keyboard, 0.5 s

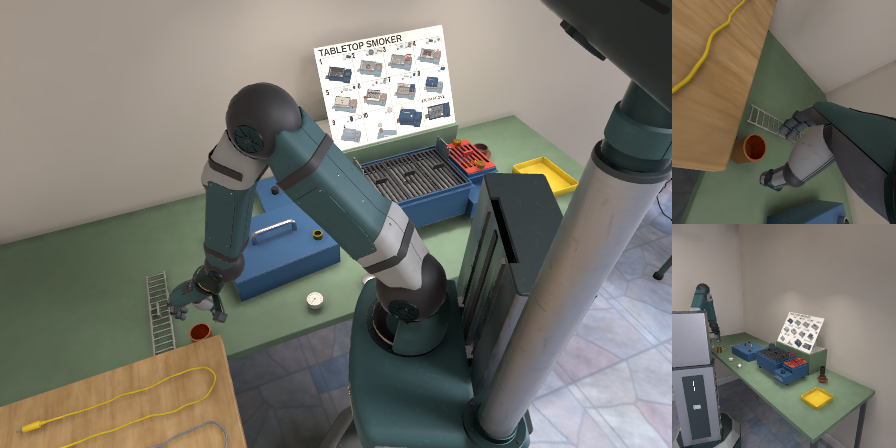R -341 844 596, 3 98 18, -100 2 8, 64, tips 15 7 125, 24 86 126, 7 86 125. Base. Camera 960, -2 69 72, 100 3 0

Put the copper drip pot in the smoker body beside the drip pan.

> a8 f26 s8 i1 q3 j1
